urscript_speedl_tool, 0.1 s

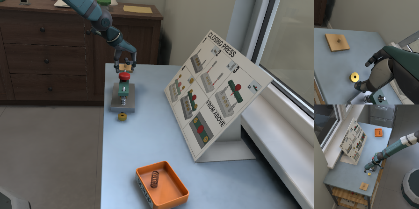R -87 435 991, 0 100 0, 82 1 57, 34, tips 15 13 124, 15 80 126, 6 44 74. Camera 502, 5 51 86, 99 -10 0

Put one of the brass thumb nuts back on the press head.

speedl(in_tool([0.004, 0.001, 0.000, 0.00, 0.00, 0.00]), a=5)
rq_move(163)
set_thumb([0.000, 0.000, 0.000])
set_index([0.000, 0.000, 0.000])
set_middle([0.000, 0.000, 0.000])
